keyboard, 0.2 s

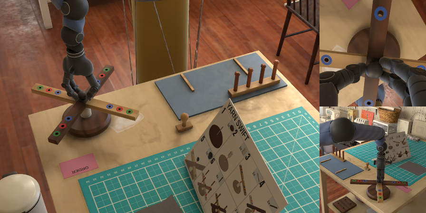R -306 1124 1264, 0 100 -1, -95 1 32, 23, tips 0 -23 176, 15 22 177, -15 23 178. Base. Camera 2163, -1 69 73, 100 2 0

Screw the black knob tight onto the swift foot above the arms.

> s1 e22 x15
